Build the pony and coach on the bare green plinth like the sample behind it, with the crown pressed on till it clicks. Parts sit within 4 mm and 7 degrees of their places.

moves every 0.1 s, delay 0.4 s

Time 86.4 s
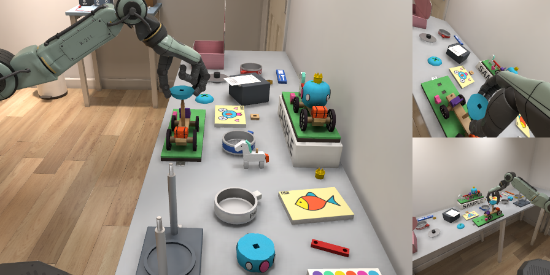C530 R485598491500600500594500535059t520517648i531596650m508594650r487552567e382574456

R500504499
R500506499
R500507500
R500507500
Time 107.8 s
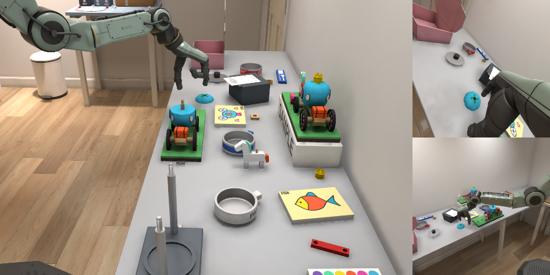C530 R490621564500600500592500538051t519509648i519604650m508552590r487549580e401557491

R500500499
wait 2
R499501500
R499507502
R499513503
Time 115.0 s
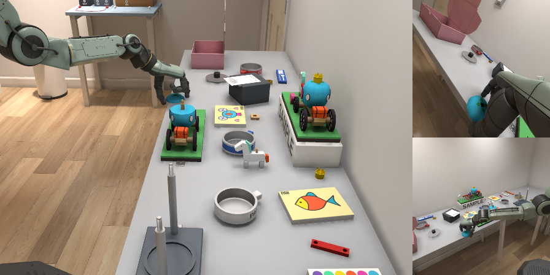C530 R473637571514599506592485537045t520513648i519603650m508552590r487549580e386565487

Rt500501500i501498500r500500499
Rt500504500i501493500m500500498r500500498
Rt500508499i501489500m500499496r500500496
Rt501509499
Rt501509499i501488499m500500496r500500496
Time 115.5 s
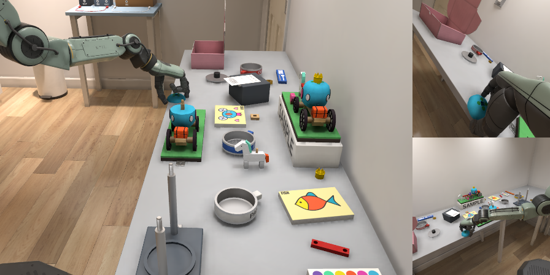C530 R473637571514599506592485537040t520518649i519601650m508552590r487549580e386565487

R500499500m500500496r500500497
R500498500m500500496r500500497
R500496500i501489500m500500496r500501497
R500495500t500510499m501500496r500501497
hold
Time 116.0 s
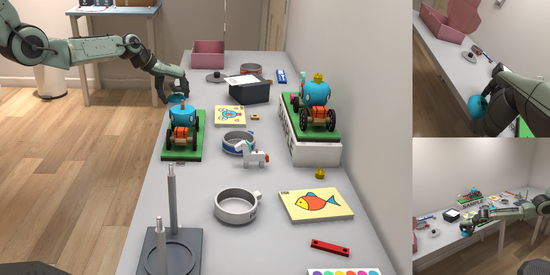C530 R473637571514599506592485537037t520520648i519600650m508551585r487549576e386565487

Rm500501497r500501497
hold
hold
R500493500m500502498r500501498
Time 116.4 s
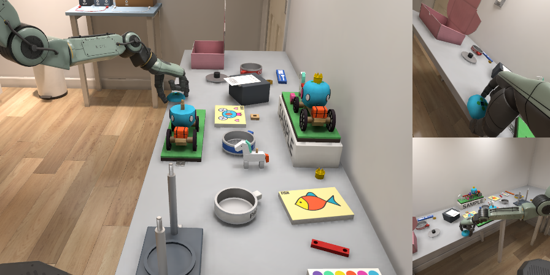C530 R473636571514599506592485537038t520519649i519599650m508552580r487550571e386566487

R500486498
R502480487500498500500
R504477474500496501500
R506475462500493501500
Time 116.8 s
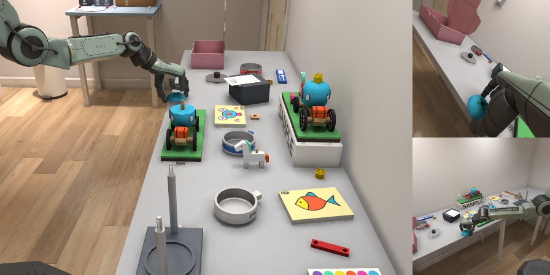C530 R473635571513599505592486537038t519519648i519599650m508553577r487551568e386565487

R507475454500490500500
R508477451500488500500
R509477451499487500500
R509477451499486500500
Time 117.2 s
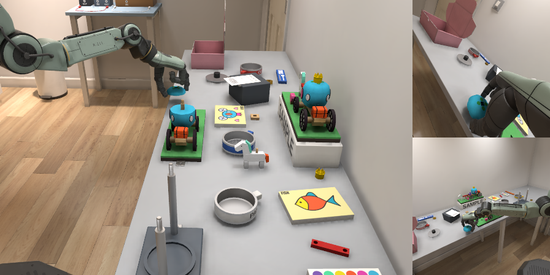C530 R474626563513599506590486541039t519519648i519599650m508554575r487551567e384568482

R508477450500486500500
R508478450500486501500
R509477450500485501500
R509477450499485501500
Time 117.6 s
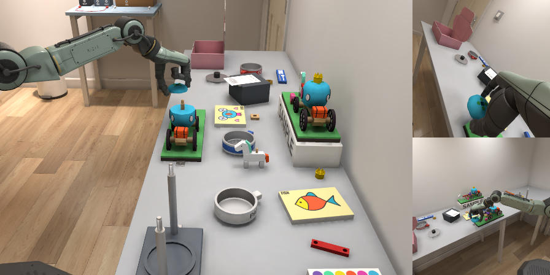C530 R478616542512599508581486557039t519519648i519599650m508554575r487551567e380573468

R509477450499486501500
R509477450500487501500
R508478452500488500500
R507488457499491501500
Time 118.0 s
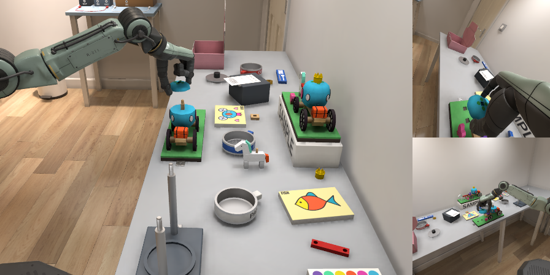C530 R480607523510599511568485571039t519519648i519599650m508554575r487551567e380575459

R507498465499494501500
R504510479
R502517491499499501500
R500513498
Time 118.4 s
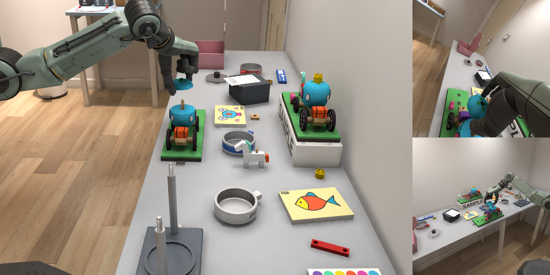C530 R484596499509599513551485585039t519519648i519599650m508554575r487551567e387573454

R500504499500500500500
R500500500
hold
hold
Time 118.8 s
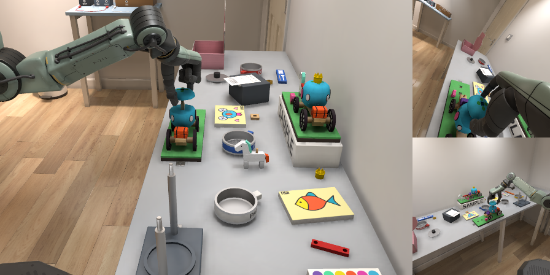C530 R485600491507599512548486587039t519519648i519599650m508554575r487551567e389572450

Rt502510499
R500501499
R499503497502502499500
R499505497
R499507498501501499500
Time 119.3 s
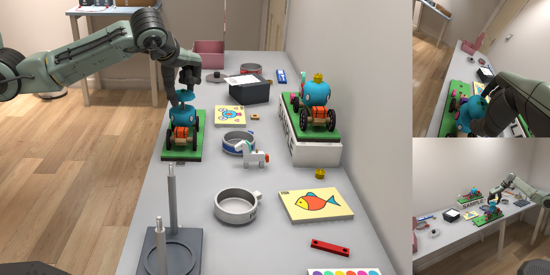C530 R486601491507599512548486587039t519519648i519599650m508554575r487551567e389572450

R500507500
R500507500
R500506500
R500506500
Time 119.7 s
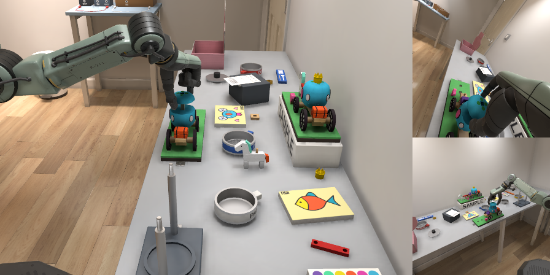C530 R485602490508599514549484586039t520519649i519599650m508554575r487551567e388573450

R500507500
R500507500
R500507500
R500506500
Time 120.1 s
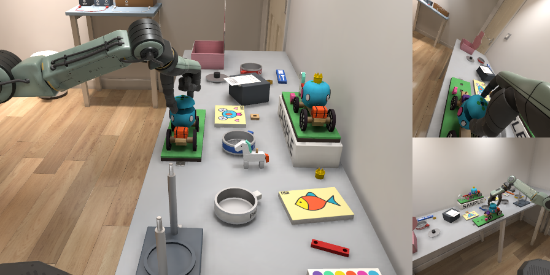C530 R485605490508599514549483585039t520519649i519599650m508555575r487551567e386573450

R499505500
hold
hold
hold
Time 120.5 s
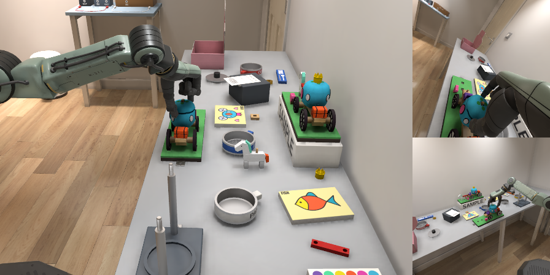C530 R485609490508599514549484586039t520519649i519599650m508555575r487551567e386574450

Rt500505500i501495500
Rt500501500i500500501
Rt500499500i500501500
hold
Rt500499500i500500499
Rt500499500i500501500
R500496500t500498500i500502500
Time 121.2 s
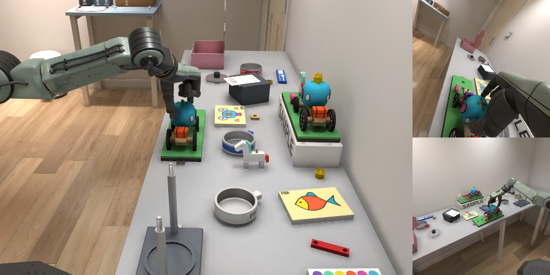C530 R485609490508599514549484585040t520518649i520599650m508554575r487551567e386574450

R500489500
R500484500t500496500m500499505r500498504
R501483500i500499500m500498508r500497507
R500487500t499497500i500498500m500498509r500498509
Rm500500507r500499507
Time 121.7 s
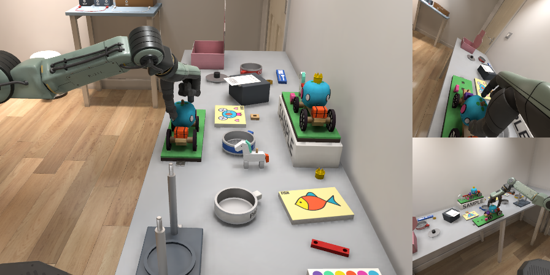C530 R485608490508599514549483585044t520516649i519602650m508554575r487551567e386574450

Rm500500506r500500505
Rr500500503
hold
Rt500499500i500501500m500500501
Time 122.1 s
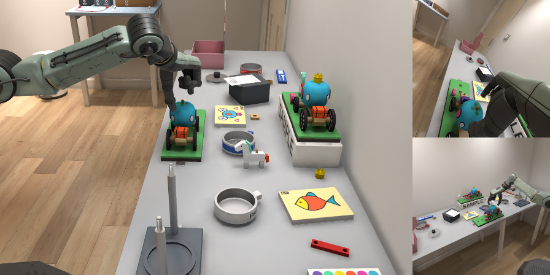C530 R485602490509599514549483585046t520512649i519601650m508552584r487548575e387573450

Rt500494501i502507501m499501514
Rt500485501i506512502m498511538
Rt500480499i507519499m499545554
Rt500483498i507516498m501569542
Rt500490498i506511498m502550520
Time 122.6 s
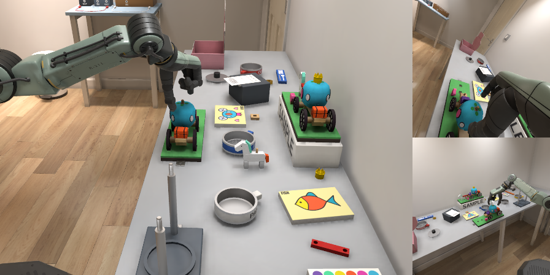C530 R485602490508599514549483585047t520511649i520602650m508552590r487548579e387573450

Rm502528502
Rm501512499
hold
R500495501t500503501i500497500m500494500
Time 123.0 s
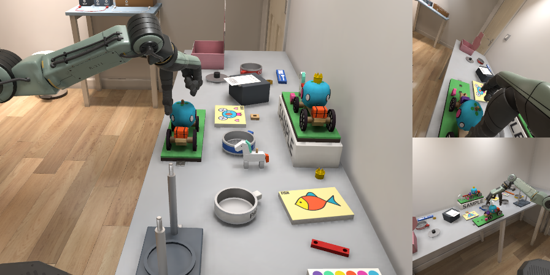C530 R485602490508599514549484585108t519489648i528624650m507607650r487548579e387573450

R499487501t500506501i500494500m500488500
R491483506500499500500t500509501i500492500m500488500
R479486514500498500500t500510500i500492499m500490500
R467491521500495499500t500510500i500492499m500490500
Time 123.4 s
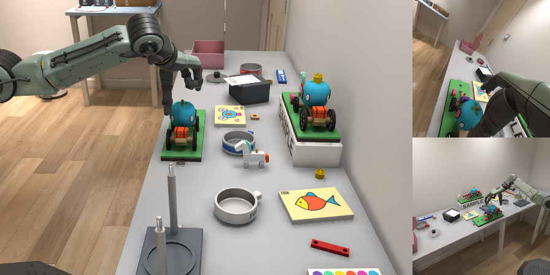C530 R485602490508599514549484585115t519487648i531624650m508625650r487548579e387573450

R459494527501491498500t500510500i500491500m500490500
R456495529501488498500t500511500i500490500m500490500
R456496529501487498500t500511500i500489500m500490500
R456497528501486498500t500511500i500489500m500489500
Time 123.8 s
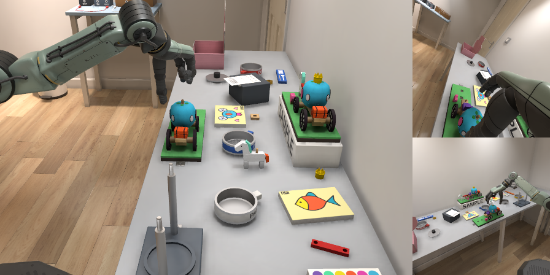C530 R479596494509599514547483587093t520499649i530612650m508609650r487548579e385574451

R455497528502485498500t500510500i500490500m500489500
R455497529502485498500t500510500i500490500m500489500
R456497529502484498500t500509500i500489500m500489500
R456497529502483498500t500510500i500489500m500495500
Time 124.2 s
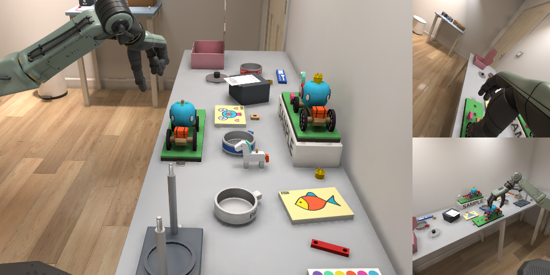C530 R462594506510598516533481593070t520511649i530601650m508598650r487548579e374577452

R456497528503483498500t500510500i500495500m500496500
R456497528503483498500t500504500i500495500m500498500
R456497529503482498500t500504500
R456497529503482498500t500503499i500497499m500498499
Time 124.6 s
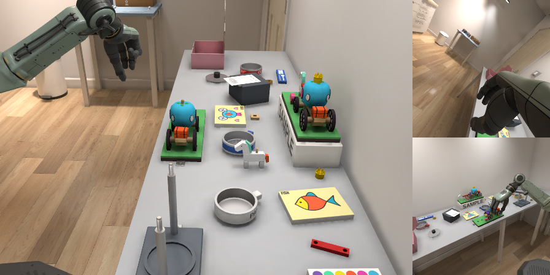C530 R442592518510597520510479597043t520523649i530587650m508583650r487548579e365578452

R456497529503483499500t501511498i500495499m500495499r500500498
R457497529504483499500t500502500i500499500m500499500r500500501
R457497529504484499500t500505499i500498500m500498500r500500499
R457496529504484499500t499496501i500503501m500503501r500500501
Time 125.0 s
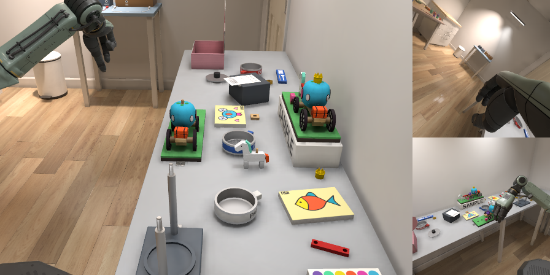C530 R423591531508596526484476596029t520531649i530579650m508579650r487548579e359578451

R456496529504485499500
R457497529503486500500
R457497529503487500500
R457496530503488500500t500499500
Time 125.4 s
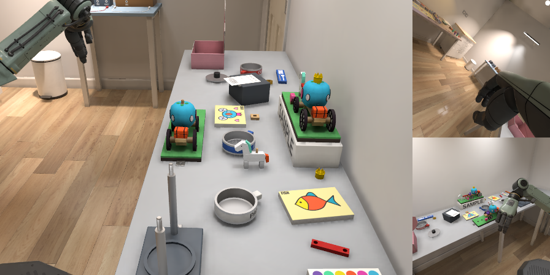C530 R401589545503595531457473586019t520538648i530576650m508576649r487548579e358579452

R457496529503489500500
R463497525502492501500
R472498519
R484498512
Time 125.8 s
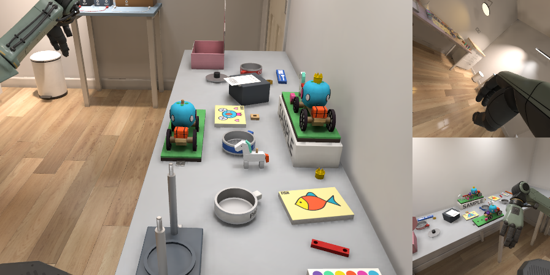C530 R384588556498594535442471576026t519534649i530579650m508579650r487548579e359578455

R494499505
R499500501
R500501500501500500500
hold
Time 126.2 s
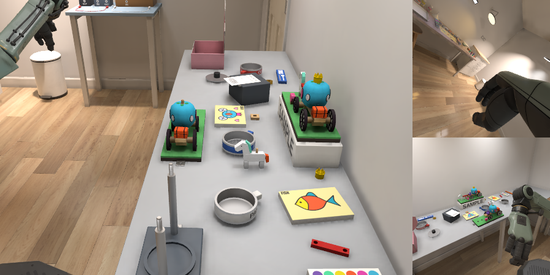C530 R366586568495593536433470568026t519534649i530579650m508579650r487548579e360578459

hold
B499500497
B495500486
B491500472
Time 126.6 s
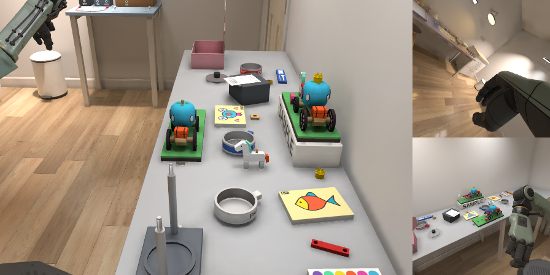C530 R366586568494593537433469568026t519534649i530579650m508579650r487548579e359578460

R500499499 B487500462
B484501456
R501499499 B483501455
B484500460
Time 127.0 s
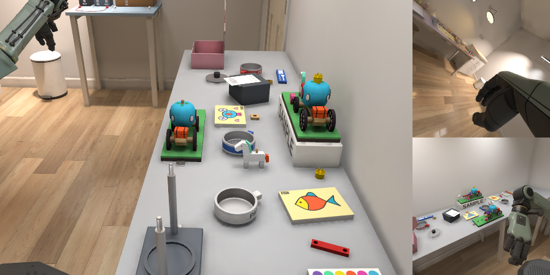C530 R370587567496593537436469570026t519534649i530579650m508579650r487548579e359578458

R500500501 B488500467
B492500477
B497500488
R500501501 B501500494
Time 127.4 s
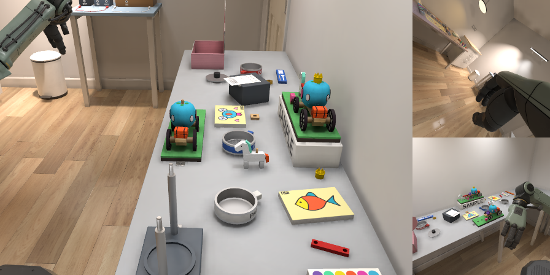C530 R383586556501593538447469579026t519534649i530579650m508579650r487548579e356578452

B504500490
R500500500 B506500481
B509500473
R501500499 B511499467
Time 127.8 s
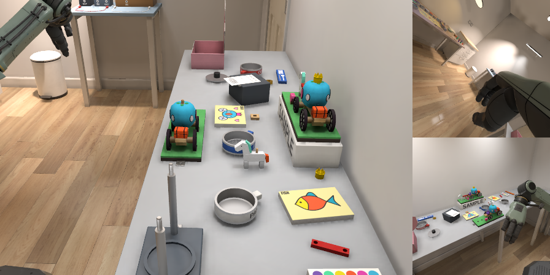C530 R386586552503593538451469582026t519534649i530579650m508579650r487548579e354578448

B513499461
B515499456
R501500500 B517499451
B519499446
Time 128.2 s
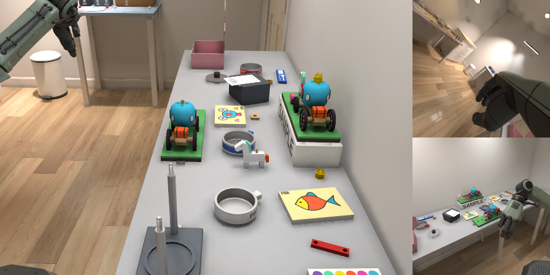C530 R394586550505593537455469584026t519534649i530579650m508579650r487548579e357578448

B520498441
B522498436
B523498433
B524498431
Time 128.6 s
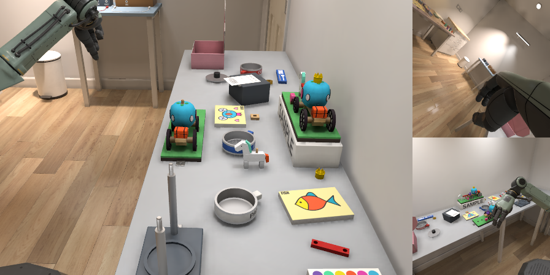C530 R416586543510593536466469589026t519534649i530579650m508579650r487548579e365578446

B525497429
R500500499 B526497428
B526497429
B526497430
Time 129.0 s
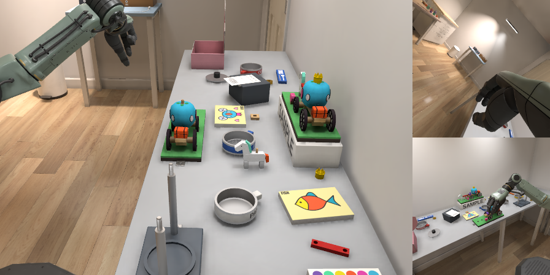C530 R444586528516593534483469594026t519534649i530579650m508579650r487548579e376578443

B526497431
B525497434
B524497436
B523498439
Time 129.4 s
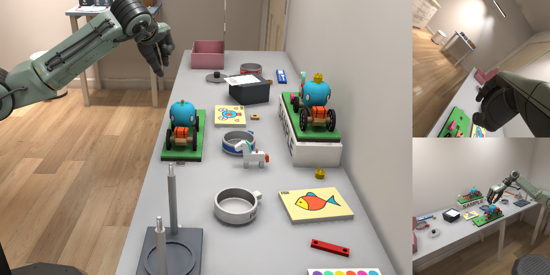C530 R473586504523593530504469595026t519534649i530579650m508579650r487548579e388578436

B522498444
B521498446
B519498450
B518498455
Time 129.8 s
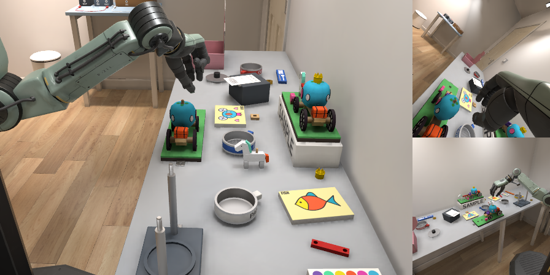C530 R496587476529593524523469592026t519534649i530579650m508579650r487548579e398578426

B516498460
R499499501 B513498465
B511498471
B509499477
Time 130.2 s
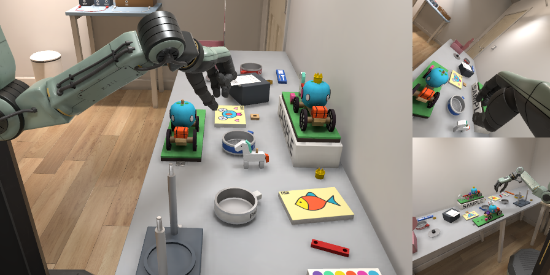C530 R508587453532593520536469588026t519534649i530579650m508579650r487548579e405578417

R500500501 B506499483
B504499488
hold
hold
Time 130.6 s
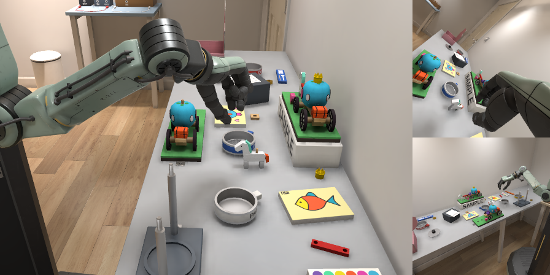C530 R515586434534593516547469583026t519534649i530579650m508579650r487548579e409578410

hold
hold
hold
R500502500 B500500500
